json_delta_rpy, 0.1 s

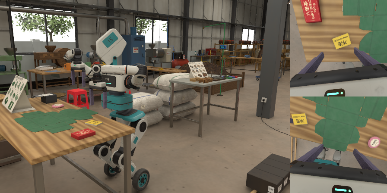R 357 -108 239, 0 0 -100, 0 -100 0, 128. L 443 237 137, 0 0 -100, 0 -100 0, 128. Base. Camera 1512 1549 556, -75 -62 -21, -64 77 0

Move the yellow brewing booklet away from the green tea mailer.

{"right": {"position": {"x": 0.2, "y": 0.4, "z": 0.0}}, "base": {"forward": 2.2, "left": 0.0, "turn_left": -1.0}}
